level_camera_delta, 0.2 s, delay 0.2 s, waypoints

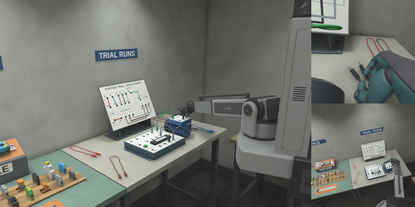R 114 650 1778, -45 88 -18, -36 0 93, 2, tips 18 33 104, 18 63 104, 6 36 87, -9 32 79, -18 32 70. Base. Camera 667, 0 26 97, 100 1 0

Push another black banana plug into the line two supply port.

R490516504499500499501t500499500i501501500m500500499r500500499l501500500 B500500500
